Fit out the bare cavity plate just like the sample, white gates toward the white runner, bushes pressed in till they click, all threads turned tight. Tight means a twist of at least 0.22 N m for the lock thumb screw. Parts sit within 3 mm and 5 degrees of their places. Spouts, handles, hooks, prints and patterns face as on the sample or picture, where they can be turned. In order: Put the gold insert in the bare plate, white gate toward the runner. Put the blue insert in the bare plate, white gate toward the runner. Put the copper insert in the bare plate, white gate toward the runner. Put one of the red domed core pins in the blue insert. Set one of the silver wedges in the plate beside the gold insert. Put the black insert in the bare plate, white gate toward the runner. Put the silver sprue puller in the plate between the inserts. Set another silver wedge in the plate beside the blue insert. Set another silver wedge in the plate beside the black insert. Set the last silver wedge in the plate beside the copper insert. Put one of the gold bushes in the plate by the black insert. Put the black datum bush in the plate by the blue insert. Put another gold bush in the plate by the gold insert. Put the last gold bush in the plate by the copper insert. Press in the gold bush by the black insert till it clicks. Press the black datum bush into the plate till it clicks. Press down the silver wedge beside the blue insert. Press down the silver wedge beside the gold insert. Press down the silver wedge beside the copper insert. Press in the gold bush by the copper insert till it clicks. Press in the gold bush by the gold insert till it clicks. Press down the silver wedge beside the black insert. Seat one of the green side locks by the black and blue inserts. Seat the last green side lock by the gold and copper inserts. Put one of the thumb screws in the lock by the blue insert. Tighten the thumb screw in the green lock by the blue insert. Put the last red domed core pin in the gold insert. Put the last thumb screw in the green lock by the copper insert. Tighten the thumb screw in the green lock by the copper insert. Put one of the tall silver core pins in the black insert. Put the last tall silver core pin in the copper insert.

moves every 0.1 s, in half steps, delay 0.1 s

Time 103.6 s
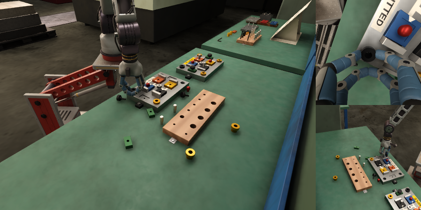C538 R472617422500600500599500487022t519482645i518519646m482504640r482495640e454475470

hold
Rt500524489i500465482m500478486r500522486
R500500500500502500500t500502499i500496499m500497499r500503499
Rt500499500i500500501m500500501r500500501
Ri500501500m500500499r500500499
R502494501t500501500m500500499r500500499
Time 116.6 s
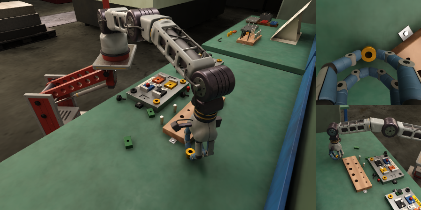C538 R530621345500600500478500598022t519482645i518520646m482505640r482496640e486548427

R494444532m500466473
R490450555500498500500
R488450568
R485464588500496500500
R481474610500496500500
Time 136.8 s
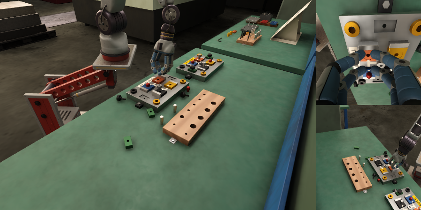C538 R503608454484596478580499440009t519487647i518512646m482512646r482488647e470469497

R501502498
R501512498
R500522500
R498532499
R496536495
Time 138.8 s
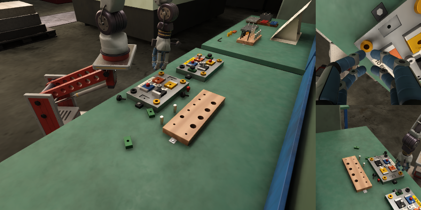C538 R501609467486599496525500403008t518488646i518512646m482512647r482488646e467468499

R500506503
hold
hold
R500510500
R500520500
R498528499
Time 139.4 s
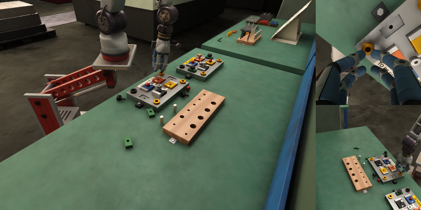C538 R501611468486599497522500403008t518488646i518512646m482512647r482488646e469469498

R498530499
R497530500
R497538500m500498500r500501500
R497538500500500503500t500504499i500492498m500491496r500509497
R500532500t500511496i500482493m500481490r500519491
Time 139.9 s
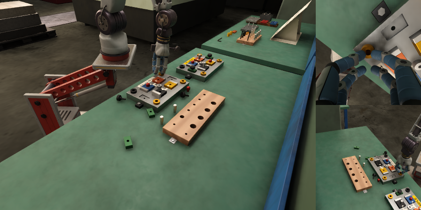C538 R501615468489599497523500403009t518488644i518513644m482511647r482488646e471470495

R500510500t500520492i500470486m500472483r500528484
R504484495t501523489i500469481m500470479r500530479
R509464491496506505500t501519491i500476485m500472482r500528482
R518454489498516503500t500494503i500509504m500508503r500493503
R539462477497542500500
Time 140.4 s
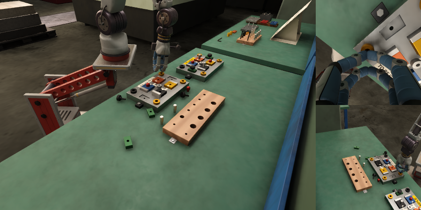C538 R502611467487599498521500402000t518494643i518504642m482504643r482495643e469469497

R560474465498568499500i500508504m500507503
R572488459498584499500t500497501m500504502
R573496457500588500500
R571504457502586501500
R567512460502578501500
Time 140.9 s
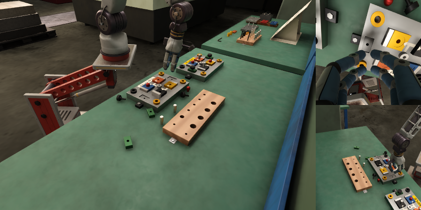C538 R517605459488599505461499408009t518488646i518512647m482512646r482488646e474472492

R551524471500552500500
R531530481500526500500
R514522491500510500500
hold
hold
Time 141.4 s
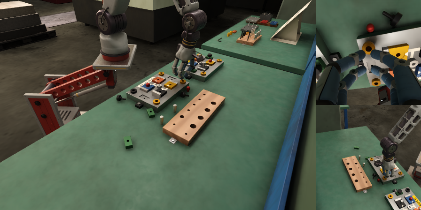C538 R529611452490599511427500432009t518487646i518512647m482512647r482488646e484479484

hold
R497510500
R497522500
R498528499
R500528500
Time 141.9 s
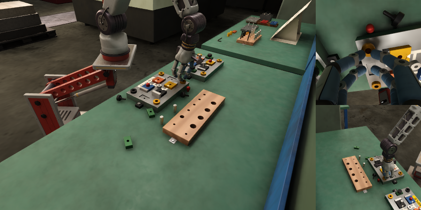C538 R528614452490599510427500432009t518487646i518512646m482512647r482488646e485480483

R499532502
R499538502500500500500m500498500r500501500
R500538500t500506498i500494499m500491496r500508497
R500532500t501508498i500491499m500489496r500511496
R501510498t501509498i500490499m500490496r500510496
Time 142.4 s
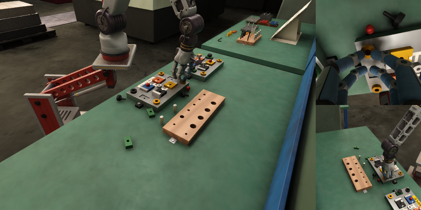C538 R528615452493599508427500432009t517486645i518512643m482506644r482493645e485480483

R501486498505500504500t501509497i500489498m500492496r500508496
R494466491505506504500t501509497i500492497m500491496r500509496
R486454482503516502500t500497501i500509504m500507502r500494502
R470460466504540501500t500496502
R455472450507568500500m500506502
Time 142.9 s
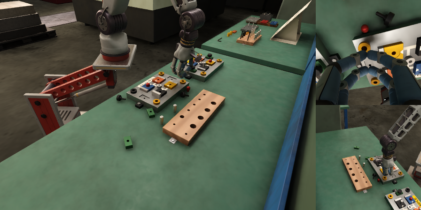C538 R526608449492599512421501439001t518490645i518507644m482508645r482492645e481478483

R446484441512584501500
R445492440514590501500
R446498438514592501500
R446500438514590501500
R445502440517586500500
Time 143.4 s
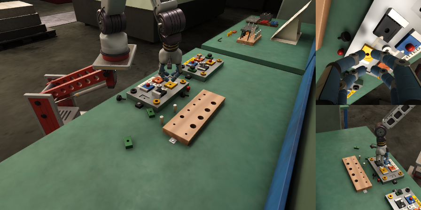C538 R512605434508597524401504515009t518488646i518512647m482512646r482488646e470477474

R446504441517576500500
R457514454510550500500
R471520469504526501500
R486514485
hold
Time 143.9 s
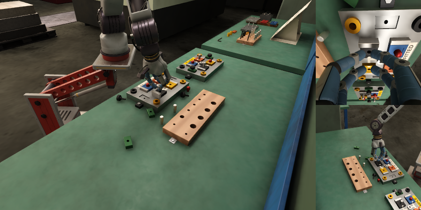C538 R501607421521594527420500561009t518488646i518512647m482512646r482488646e461480464

hold
R499512502
R497524500
R500534503
R504538505
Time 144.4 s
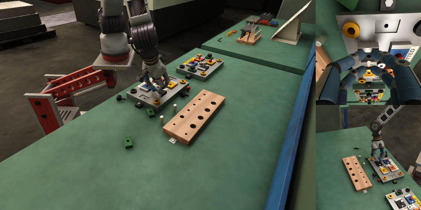C538 R501610421521594527420500560008t518487646i518512646m482512646r482488646e462481462

R506544509
R506542509
R505542511t501501500i500497500m500495498r500504498
R503536510t501506498i500488497m500487494r500513494
R500514507t501514495i500477491m500477488r500523488
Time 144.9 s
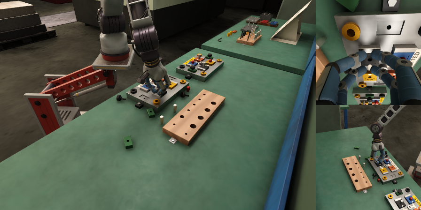C538 R502613422520595524420501561005t518490644i518512643m482510645r482490645e463482462

R495490504t501520490i500470483m500470481r500530481
R494478501t500517492i500475485m500473483r500527483
R498478499t500493503i500508504m500508503r500493503
R500488500t500493504
R500494500t500494503m500507503r500493503
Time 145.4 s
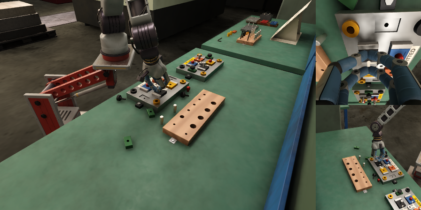C538 R501610422521594527420500560000t518492644i518506644m482507644r482493644e462481463

hold
hold
R495484489500498500500t500498500i500503500m500502500r500497500
R489470475497494498500t500494500i500506500m500506500r500494500
R477474451490474493500t500491500i500509500m500509500r500491500
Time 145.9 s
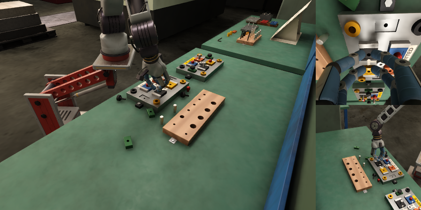C538 R500606419521594527419501559013t518485647i518514646m482514646r482486646e461480464

R469488430483452490500t500490500i500511500m500511500r500490500
R465496422477434488500t500490500i500511500m500511500r500489500
R467498426475420487500t500489500i500511500m500512500r500488500
R469500428474414488500t500489500i500512500m500512500r500488500
R469502430474414488500t500489500i500512500m500512500r500488500
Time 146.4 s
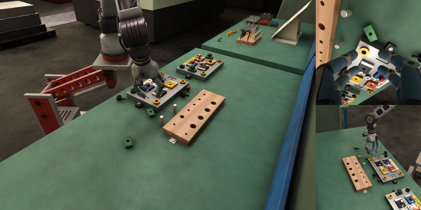C538 R491605400516597519401517498046t518468647i518530646m482531647r482469646e457484457

R467500429474414491500t500489500i500512500m500512500r500488500
R467500429476412492500t500489500i500512500m500512500r500488500
R469500430478412496500t500490500i500511500m500511500r500489500
R469502430480412497500m500507500
R469502430481410499500
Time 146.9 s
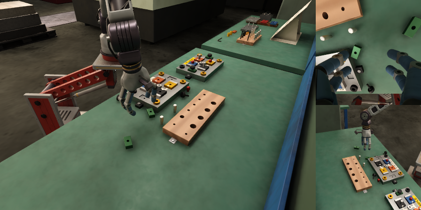C538 R483605383511599510430515430077t518453647i518546646m482546647r482454647e456488451

R467502429484410501500
R469506430485410504500
R469512430486412505500
R467522429489422505500
R471536432492438504500
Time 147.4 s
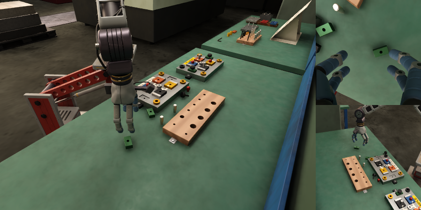C538 R473607361502600502511502401081t518452647i518548646m482548647r482452646e454498440

R480544453495462504500
R491544479498484503500
R498528493
hold
R500500500498500499500
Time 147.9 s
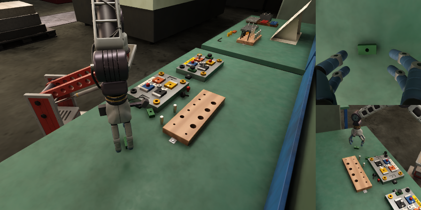C538 R470616355500600501528501404081t518452647i518548646m482548647r482452646e454506435

hold
hold
R498522503t500502500i500498500m500498500r500502500
R495542504500498500500t500506500i500494500m500495500r500506500
R498542503t500509500i500491500m500492500r500509500
